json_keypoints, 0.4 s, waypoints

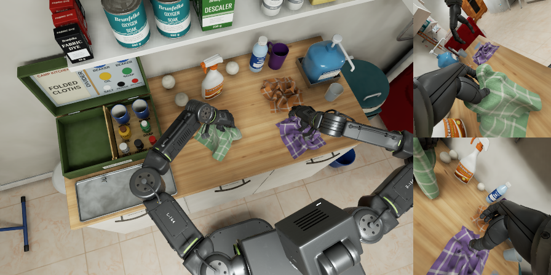R 474 -246 1081, 3 1 -100, 99 15 3, 53, tips 13 7 105, 18 72 106, 3 72 105, -11 73 102, -24 74 92. L 534 23 1057, 0 -1 -100, 8 100 -2, 0, tips 17 -36 102, 17 -55 104, 2 -42 108, -10 -40 103, -23 -41 92. Base. Camera 138 225 2077, 35 -11 -93, -29 -96 1
{"right": {"points": [469.6, -246.5, 1201.3, 437.7, -251.1, 1080.1, 509.5, -240.5, 1082.6], "thumb": [12.5, 7.0, 104.6], "index": [17.7, 72.1, 105.6], "middle": [3.2, 72.2, 105.0], "ring": [-10.7, 72.5, 102.0], "little": [-23.6, 74.2, 91.7]}, "left": {"points": [534.9, 25.2, 1176.8, 535.1, 33.6, 1056.7, 533.6, 13.3, 1057.0], "thumb": [17.1, -35.7, 101.9], "index": [17.1, -54.8, 104.1], "middle": [2.2, -42.4, 107.8], "ring": [-10.4, -39.8, 102.5], "little": [-23.5, -41.0, 91.8]}, "base": [0.0, 0.0, 0.000]}

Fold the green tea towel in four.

{"right": {"points": [469.9, -246.4, 1201.1, 437.9, -251.2, 1080.0, 509.9, -240.6, 1082.4], "thumb": [12.7, 6.7, 104.6], "index": [17.7, 72.3, 105.6], "middle": [3.2, 72.3, 105.0], "ring": [-10.7, 72.7, 102.0], "little": [-23.5, 74.2, 91.7]}, "left": {"points": [535.5, 24.9, 1182.2, 535.6, 33.4, 1062.0, 534.0, 13.1, 1062.3], "thumb": [16.3, -57.8, 89.5], "index": [17.1, -45.3, 101.1], "middle": [4.8, -28.8, 100.1], "ring": [-10.4, -40.6, 102.5], "little": [-23.4, -41.0, 91.8]}, "base": [0.0, 0.2, 0.000]}
